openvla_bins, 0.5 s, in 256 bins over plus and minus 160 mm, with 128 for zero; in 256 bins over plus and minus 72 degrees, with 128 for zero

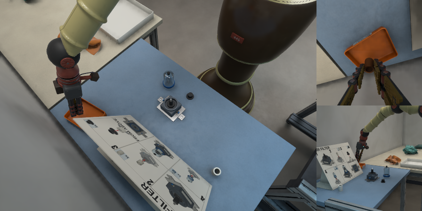R -330 11 715, -25 56 79, 47 78 -40, 26. Base. Camera 717, -6 -42 -90

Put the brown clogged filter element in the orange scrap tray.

128 129 133 128 128 128 2 128 128 128
